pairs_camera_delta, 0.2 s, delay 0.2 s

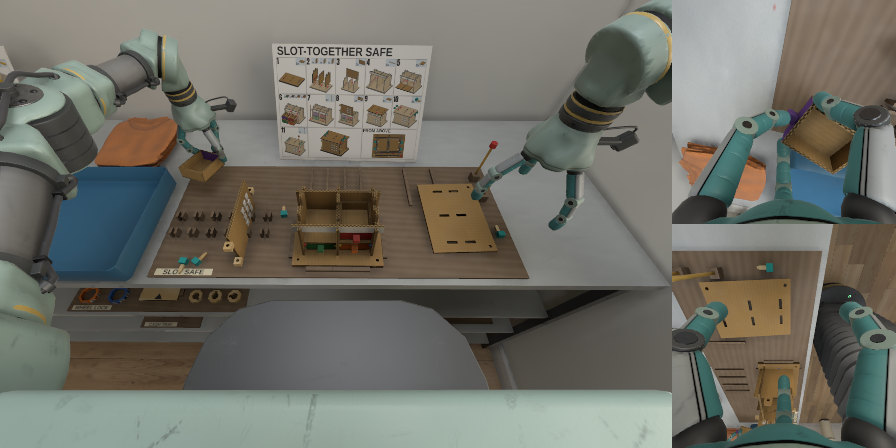R 334 -56 482, 0 58 82, -50 71 -50, 134, tips 0 -75 147, 65 37 147, -65 37 147. L -331 -205 716, 4 49 87, 67 64 -38, 44, tips 0 45 147, 0 0 144, -38 -23 146. Base. Head 0 54. Camera 559, 0 -58 -82

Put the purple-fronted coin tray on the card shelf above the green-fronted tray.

R: position x=+0 y=+0 z=+0 grip=+1 thumb thumb_x=+0 thumb_y=-1 thumb_z=+0 index index_x=+0 index_y=+0 index_z=+0 middle middle_x=+0 middle_y=+0 middle_z=+0 | L: position x=+4 y=-56 z=-88 rotation rx=-0.3 ry=-1.5 rz=-2.1 grip=-14 thumb thumb_x=+0 thumb_y=-9 thumb_z=-1 index index_x=-1 index_y=+0 index_z=-1 middle middle_x=+9 middle_y=+12 middle_z=-3 | base forward=+0 left=+0 turn_left=+0.0
